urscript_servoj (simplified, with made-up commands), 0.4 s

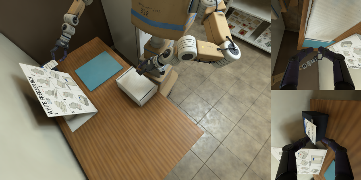R joints 73 63 -92 71 -9 -8 -83, 632 -511 905, 87 1 -50, -49 9 -86, 34, tips 0 -26 146, 0 25 147. L joints 76 41 -58 103 -71 8 -19, 434 105 986, 13 -69 -71, 98 18 0, 12, tips 0 15 146, 0 -14 147. Torso joints 468. Base. Camera 780 378 1574, -33 -32 -89, -57 82 -8
right: servoj([1.2670, 1.0931, -1.5990, 1.2470, -0.1577, -0.1389, -1.4471])
right: rq_move(185)
right: set_thumb([0.000, -0.026, 0.146])
right: set_index([0.000, 0.025, 0.147])
left: servoj([1.3226, 0.7166, -1.0151, 1.7988, -1.2331, 0.1435, -0.3299])
left: rq_move(230)
left: set_thumb([0.000, 0.015, 0.146])
left: set_index([0.000, -0.014, 0.147])
set_torso([0.468])
set_base([0.000, 0.000, 0.0000])

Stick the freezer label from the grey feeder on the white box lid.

right: servoj([1.2707, 0.9850, -1.5934, 1.0730, -0.1672, -0.0740, -1.4553])
right: set_index([0.000, 0.025, 0.146])
left: servoj([1.3222, 0.7172, -1.0147, 1.8002, -1.2329, 0.1436, -0.3292])
left: set_index([0.000, -0.015, 0.147])
set_base([0.000, 0.000, -0.0001])
